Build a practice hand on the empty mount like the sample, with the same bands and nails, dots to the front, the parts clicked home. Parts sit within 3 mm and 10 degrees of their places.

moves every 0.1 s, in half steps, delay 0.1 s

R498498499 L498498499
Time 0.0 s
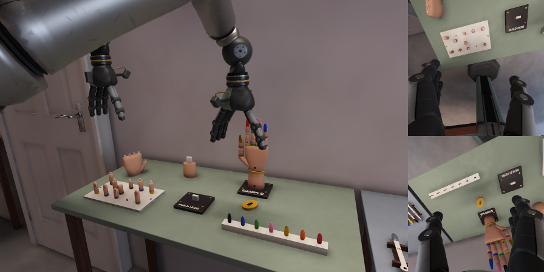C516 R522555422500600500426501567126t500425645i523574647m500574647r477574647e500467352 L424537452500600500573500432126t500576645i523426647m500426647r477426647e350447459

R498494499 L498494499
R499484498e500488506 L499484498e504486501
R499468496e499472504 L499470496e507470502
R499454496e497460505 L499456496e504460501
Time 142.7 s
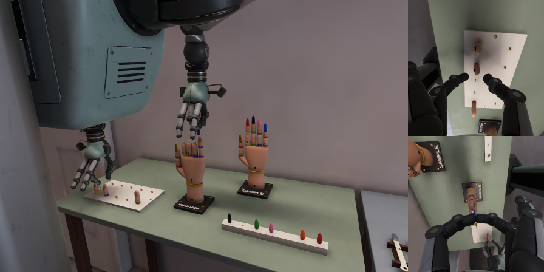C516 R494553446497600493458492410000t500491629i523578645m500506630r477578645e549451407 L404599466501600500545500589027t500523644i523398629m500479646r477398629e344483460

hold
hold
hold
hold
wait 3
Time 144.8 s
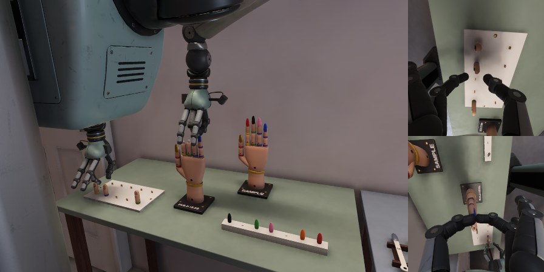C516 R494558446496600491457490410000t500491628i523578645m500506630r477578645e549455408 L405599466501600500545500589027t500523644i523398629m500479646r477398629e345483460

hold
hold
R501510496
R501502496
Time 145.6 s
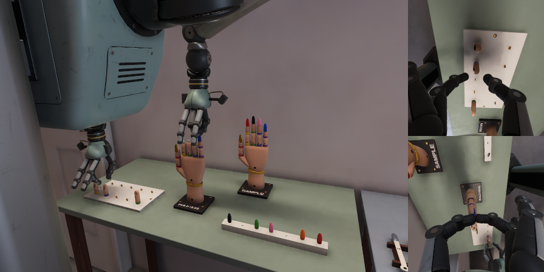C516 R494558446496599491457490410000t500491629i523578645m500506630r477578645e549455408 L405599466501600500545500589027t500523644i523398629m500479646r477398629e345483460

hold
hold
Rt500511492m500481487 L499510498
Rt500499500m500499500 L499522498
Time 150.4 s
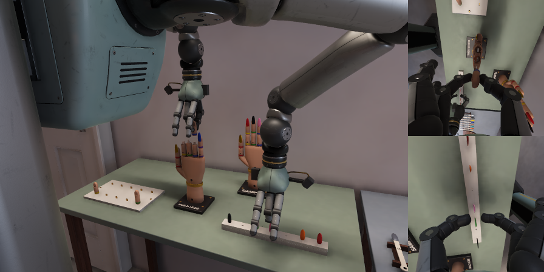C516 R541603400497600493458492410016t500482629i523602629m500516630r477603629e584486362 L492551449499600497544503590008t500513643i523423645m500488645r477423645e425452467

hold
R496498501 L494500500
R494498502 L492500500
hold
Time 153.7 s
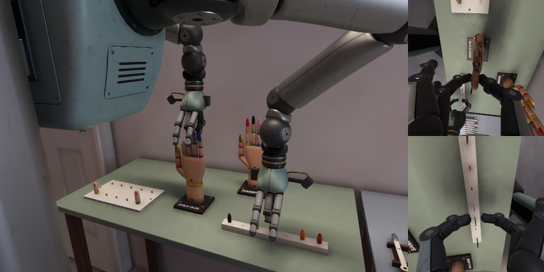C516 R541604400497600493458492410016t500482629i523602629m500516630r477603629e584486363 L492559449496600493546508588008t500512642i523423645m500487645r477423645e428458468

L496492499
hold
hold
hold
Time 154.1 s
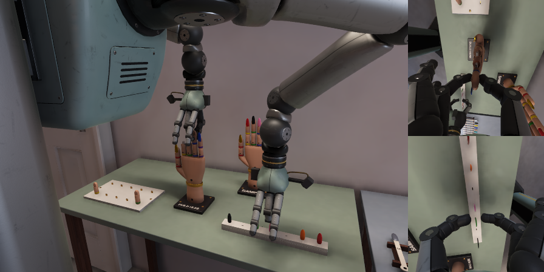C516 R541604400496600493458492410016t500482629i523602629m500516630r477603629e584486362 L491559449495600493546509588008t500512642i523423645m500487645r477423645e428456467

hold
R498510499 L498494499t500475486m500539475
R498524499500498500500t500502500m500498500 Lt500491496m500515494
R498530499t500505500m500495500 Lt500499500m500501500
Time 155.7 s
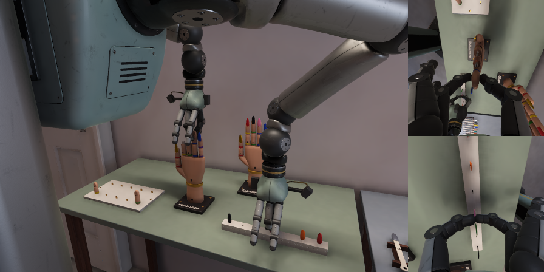C516 R541610400496600493459492409000t500490628i523597634m500506630r477598633e583490364 L491558449496600493546508588012t500515643i523423645m500485646r477423645e428456467

R498484501t500513491i500495503r500494505 L496476499t500500498m500501497
R496468501i500498501r500493505 L491454498t500501498
R484454511r500496503 L470438498m500500497
R470446521 L448440498t500502500i500498499m500497501r500498499e454444498
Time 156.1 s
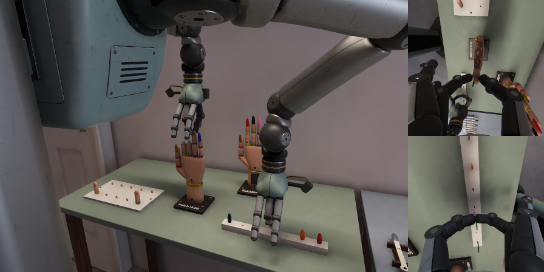C516 R541606400496600493458492409000t500490628i523585642m500505630r477590639e583488363 L490552449496600493546508588011t500515642i523423645m500486644r477423645e426453467

R458434536 L427482497t500505502i500487493m500494502r500487493e443462505
R450426543 L416528498502498499500t500506503i500483491m500494503r500483491e440502517
R445424548 L418558498501498498500t500506503i500484490r500484490e444530522
R445424548 L425568498503498497500i500488491r500488491e448542523
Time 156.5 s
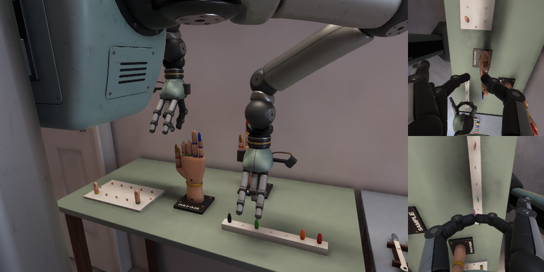C516 R530589410497600493459492409000t500490628i523584643m500505630r477590640e580480373 L473553449497600494546507589023t500520644i523406636m500480646r477406636e410449470

R445426548498502501500 L431572498i500496496r500496496e453556523
R442426547 L432574496504498499500i500496496m500499500
R442428547e459444563 L434576495503498497500t500501500r500496497
R443428549e451432563 L437578497503498497500i500495496
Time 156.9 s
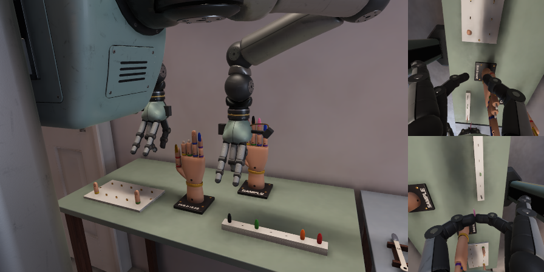C516 R520575420496600492458491410000t500490628i523584643m500505630r477590640e576474383 L460567449498600496544504589026t500522645i523406636m500479646r477406636e402458474

R442428551e453438555 L439578498504498499500r500495496
R442430551e445436550 L441580498504498499500r500496496
R444432551498500501500e442440547 L443580497503498497500i500496497r500496496
R442434551e443454543 L445578496i500496496e443572497
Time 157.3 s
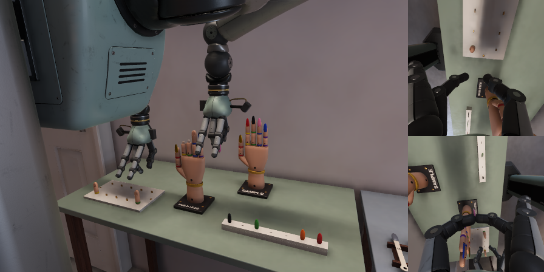C516 R507560431497600492458491410000t500490628i523584643m500505630r477590640e565459395 L447586449499600498543502590027t500523645i523402634m500479646r477401633e394469476

R438436552e438452540 L456562498i500496496r500498498e445574495
R438442552e432448538 L468544498502500499500e463550494
R445458548e437464534 L483522498
R455478539 L497506497r500498498
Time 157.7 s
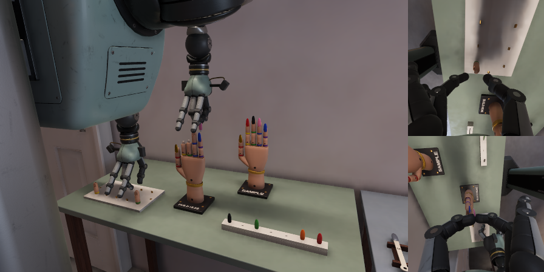C516 R494547443497600491458491410000t500490628i523584643m500505630r477590640e551448404 L438598450500600499543500590027t500523645i523398630m500479646r477403634e383483475

R475504521501500502500
R493522506 Lr500497497
R502518499
Lr500495496
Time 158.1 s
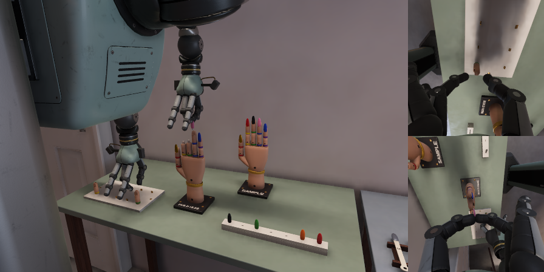C516 R489548448496599491458490410000t500490628i523584643m500505630r477590640e544448409 L438599450500600500543500590027t500523645i523398629m500479646r477405636e383484475

R499500496
Lr500495496
L499498498r500496496
Lr500496497
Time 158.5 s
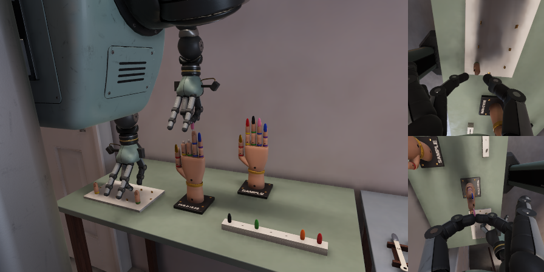C516 R489548448496600491458490410000t500490628i523584643m500505630r477590640e544448409 L438598449500600500543500590027t500523645i523398629m500479646r477401632e383483475

R503498497 L503498497
hold
R503498495 L503498497
hold
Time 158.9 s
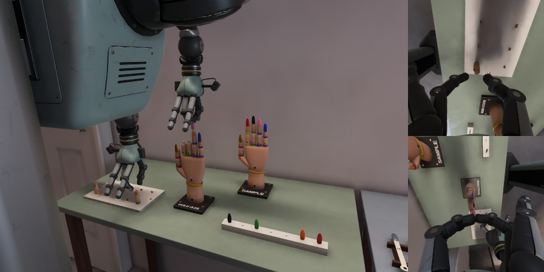C516 R489548448496600491458490410000t500490628i523584643m500505630r477590640e544448409 L438598449500600500543500590027t500523645i523398629m500479646r477398630e383483475

hold
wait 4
R501504498
R501510496498500501500
R499516496496500501500
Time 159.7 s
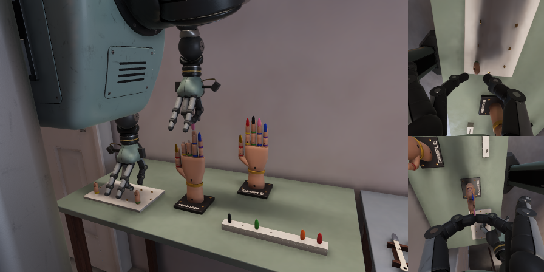C516 R489549448496599491458490410000t500490628i523584643m500505630r477590640e545448409 L439598449500600500543500590027t500523645i523398629m500479646r477397629e383483475

R499518498
R501516498
R501510498
R501506496
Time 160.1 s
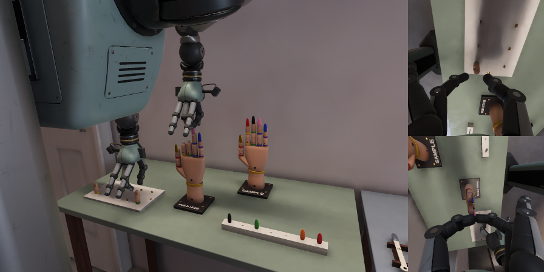C516 R489552448495599489458488410000t500490628i523584643m500505630r477590640e544451410 L439598449500600500543500590027t500523645i523398629m500479646r477397629e383483475

hold
hold
hold
R501496498
R501486498
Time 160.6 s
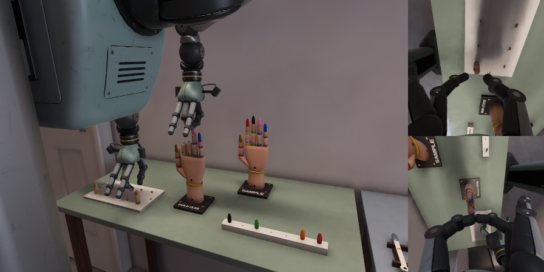C516 R489552448495599490458489410000t500490628i523584643m500505630r477590640e544451410 L439598449500600500543500590027t500523645i523398629m500479646r477397629e383484475

R501478498
R501476496
hold
hold
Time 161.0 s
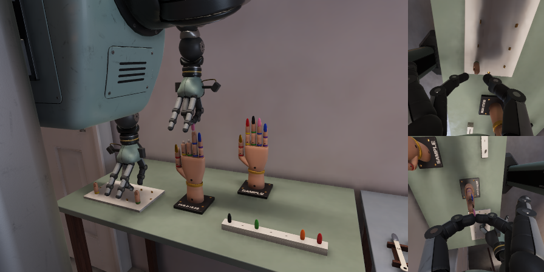C516 R489549448495599490458489410000t500490628i523584643m500505630r477590640e545449409 L439598449500600500543500590027t500523645i523398629m500479646r477397629e383483475

hold
R499498498
hold
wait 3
R501504498
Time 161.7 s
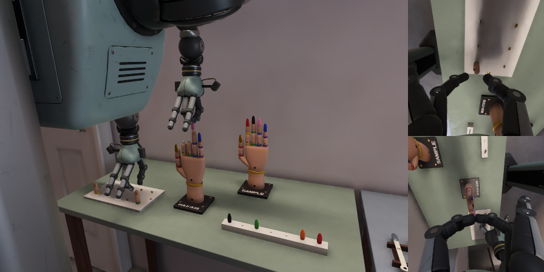C516 R489548448496599489458488410000t500490628i523584643m500505630r477590640e544449409 L439598449500600500543500590027t500523645i523398629m500479646r477397629e383483475

R501508498
R501514496
R501518496
R501516498
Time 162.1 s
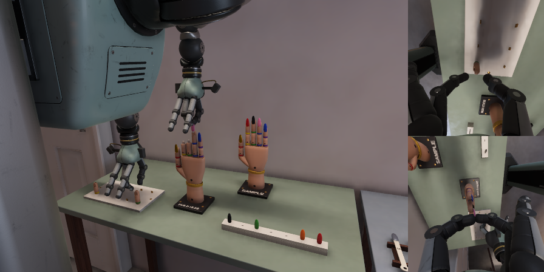C516 R489551448496599489458488410000t500490628i523584643m500505630r477590640e544451410 L439598449500600500543500590027t500523645i523398629m500479646r477397629e383483475

R499510498
R499506498
hold
hold
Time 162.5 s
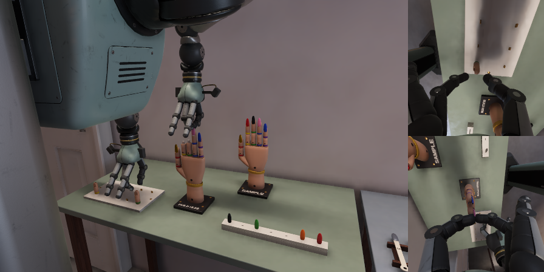C516 R489553448496599489458488410000t500490628i523584643m500505630r477590640e544452410 L439598449500600500543500590027t500523645i523398629m500479646r477397629e383483475

hold
R501504498t500518486m500472474
R501510498t500519485m500470471r500499500
R501516498t500520485i500504497m500469471
R501520498498500501500
Rt500520484r500496502
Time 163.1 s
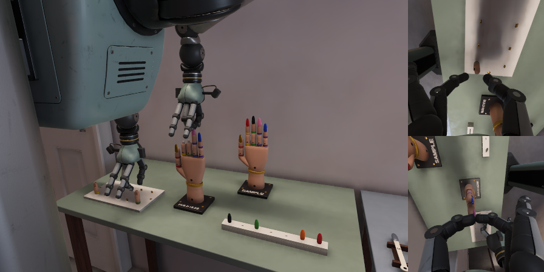C516 R489554448495599490458489410000t500491628i523584643m500506630r477588640e544452411 L439598449500600500543500590027t500523645i523398629m500479646r477397629e383483475

R501518498r500494503
Rr500494503
Rr500495503
Rm500468472r500495502
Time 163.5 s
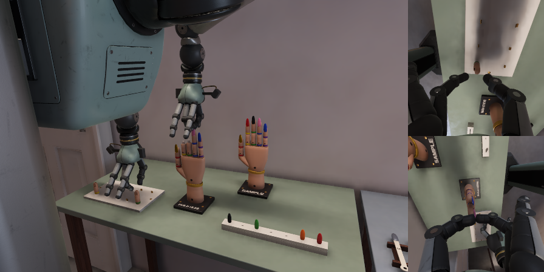C516 R489554448495599489458488410000t500491627i523583643m500506629r477583643e544452411 L439598449500600500543500590027t500523645i523398629m500479646r477397629e383484475

R501510496
R501502496
R499498498
R499494498
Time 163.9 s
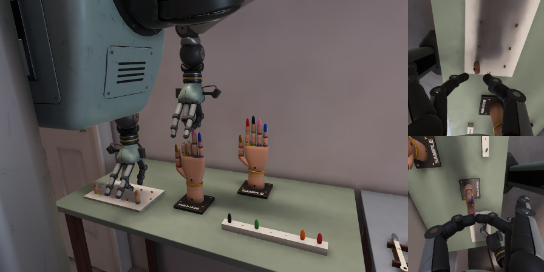C516 R489554448495599489458488410000t500491628i523583643m500506630r477578645e544452411 L439598449500600500543500590027t500523645i523398629m500479646r477397629e383484475

hold
hold
hold
hold
Rt500512492i500503498m500482487 L499510498
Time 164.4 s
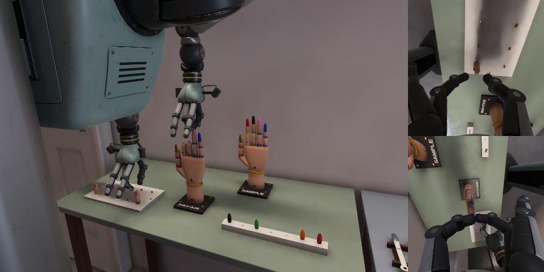C516 R489553448495599489458488410000t500490629i523583643m500505631r477578645e544452411 L439598449500600500543500590027t500523645i523398629m500479646r477397629e383483475

Rt500500499i500501500m500499500 L499522498
Rt500499500m500501500 L499534498
R501496498 L499540498t500499500m500501500
Rt500499500 L499536498t500496500m500504500
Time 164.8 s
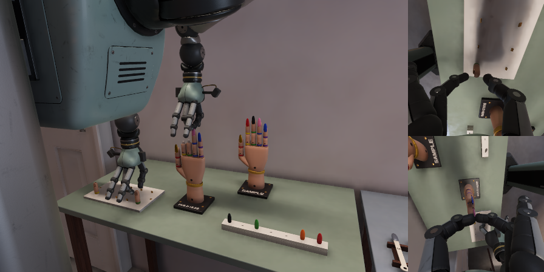C516 R489553448495599489458488410000t500489629i523583643m500507632r477578645e544452410 L439604450500600500543500590027t500523645i523398629m500479646r477397629e384488475

Rt500498499m500501499r500502499 L499524498e500528494
Rt500495500i500504497m500506499r500506497 L499512498t500496500m500504500
Rt500492500i500511493m500510499r500513493 Lt500496500m500504500
Rt500494500i500511493r500514492 Lt500496500m500504500
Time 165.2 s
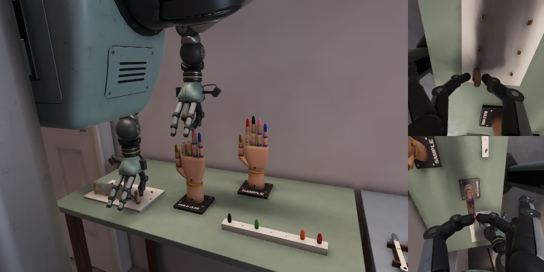C516 R489553448495599489458488410004t500487629i523585643m500509631r477580644e544452410 L438609449500600499543500590020t500519645i523398629m500482646r477397629e384492474

Rt500497500i500511492m500504500r500513492 L501498498t500496500m500504500
Ri500507494r500510493 Lt500498500m500501500
Ri500507494r500509493 Lt500487495i500502502m500520491r500503502
Ri500507494 Lt500474486i500505504m500538476r500506505
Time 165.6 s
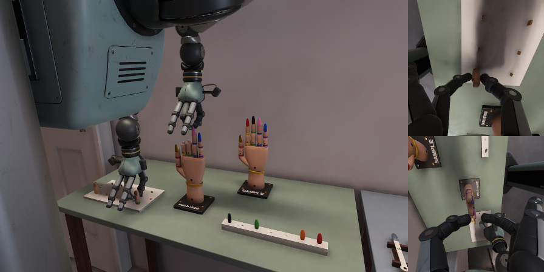C516 R489553448495599489458488410016t500482629i523596635m500516631r477596635e544452410 L438609450500600500543500590014t500517645i523398629m500485647r477397629e384492474

Ri500507494r500504497 Lt500465477i500506505m500548461r500506505
Ri500503497 Li500506505m500547462r500506505
Ri500501499 Li500506505m500548462r500506505
R503498495 L501496498t500472484i500507505m500543469r500507505
